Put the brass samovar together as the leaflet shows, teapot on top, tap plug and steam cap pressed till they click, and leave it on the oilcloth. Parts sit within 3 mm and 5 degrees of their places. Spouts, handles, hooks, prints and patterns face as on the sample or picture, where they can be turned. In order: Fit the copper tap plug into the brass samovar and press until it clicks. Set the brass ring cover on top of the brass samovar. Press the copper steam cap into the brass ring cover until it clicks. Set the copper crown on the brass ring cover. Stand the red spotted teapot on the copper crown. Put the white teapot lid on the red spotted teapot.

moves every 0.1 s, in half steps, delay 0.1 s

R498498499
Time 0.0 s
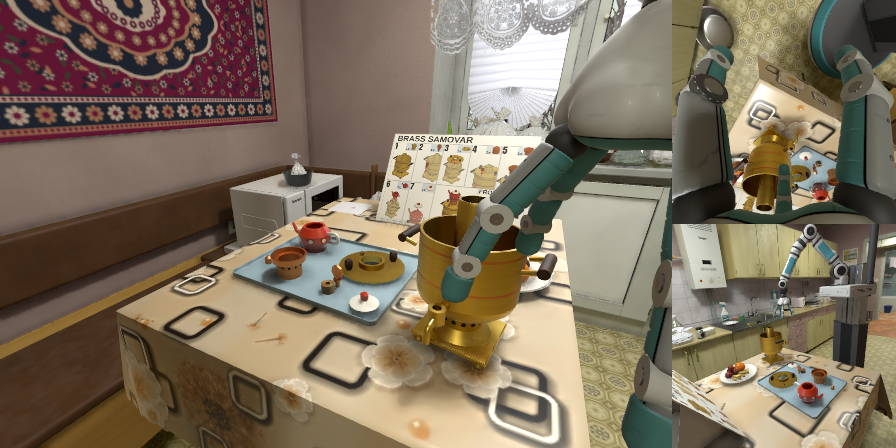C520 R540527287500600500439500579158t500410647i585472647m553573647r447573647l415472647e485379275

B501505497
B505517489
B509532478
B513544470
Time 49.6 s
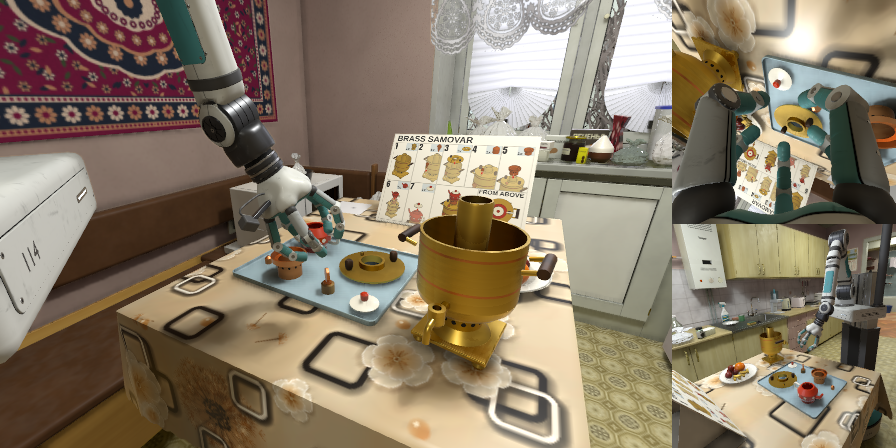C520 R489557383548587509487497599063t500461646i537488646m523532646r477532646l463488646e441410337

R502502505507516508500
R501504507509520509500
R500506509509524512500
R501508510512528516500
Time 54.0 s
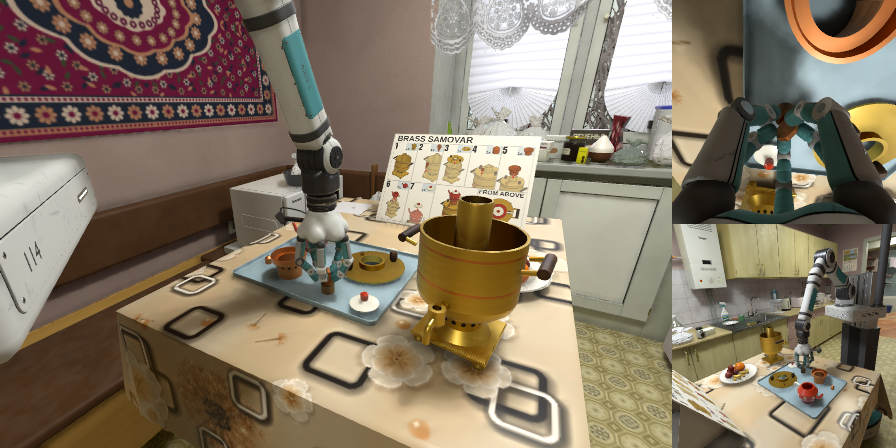C520 R491584399501600500597499524021t500484645i514495640m511516645r489516645l485495640e461434353

Rt500512496m495493497r505493497
Rt500513495m495493497r505493497
Rt500513494m496493497r504493497
Rt500513493
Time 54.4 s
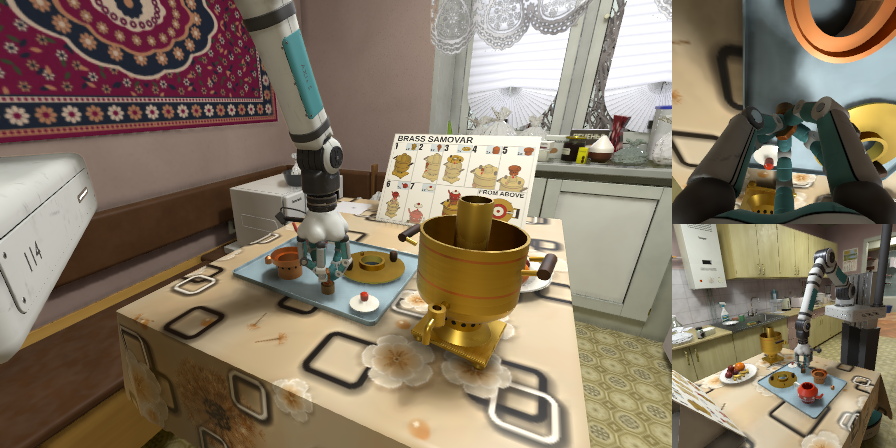C520 R491584399501600500597499524009t500495643i514494640m509514644r491514644l485494640e461434353

Rt500513493
Rt500513493
hold
hold
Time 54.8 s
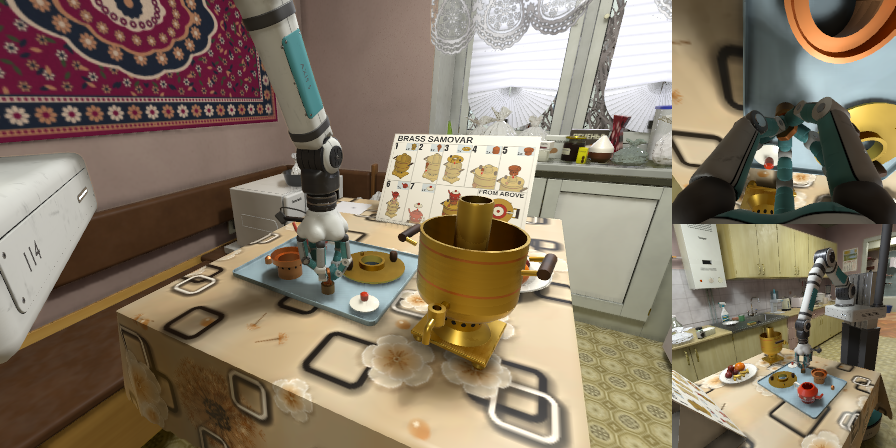C520 R491583399501600500597499524009t500497643i514495640m509515645r491515645l485495640e461434353

R499484497
R499468497
R505458491500498500500
R510454483500496500500
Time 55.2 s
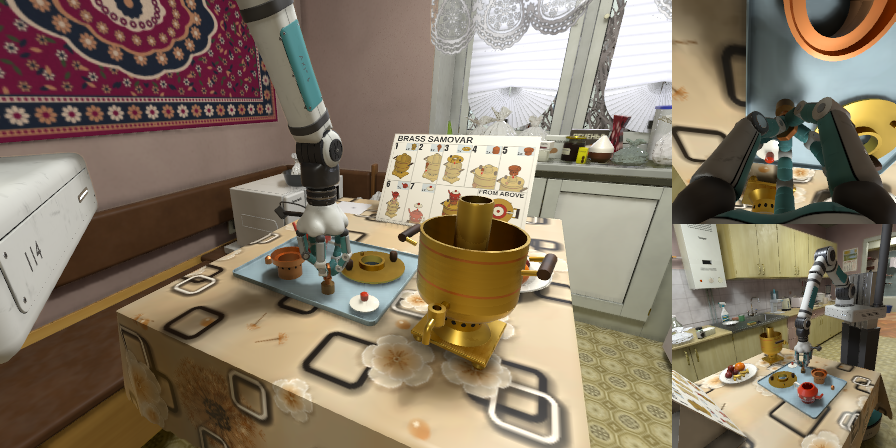C520 R492578398501600500597499525010t500497643i514495640m509515645r491515645l485495640e460430351

R519452465500492500500
R525452447500488500500
R530450430500484500500
R531450419501480498500
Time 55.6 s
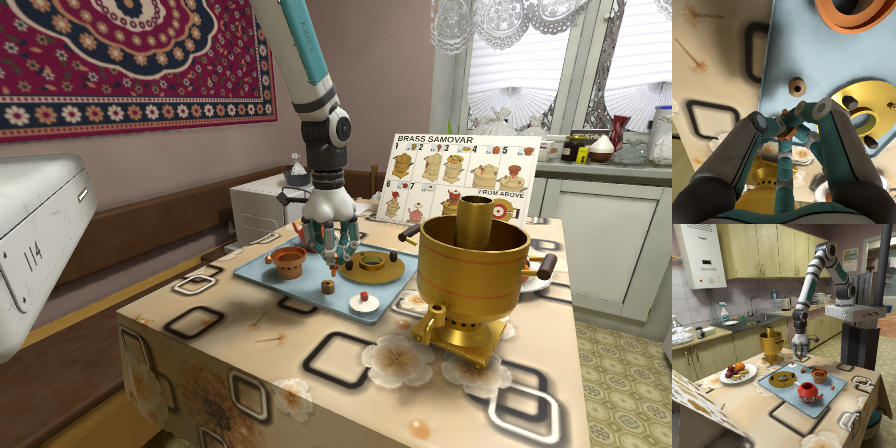C520 R497568388501600501595499533010t500497643i514495640m509515645r491515645l485495640e460422342

R531452412501476498500
R527454410500476500500
R526454407500476500500
R527456405501476498500
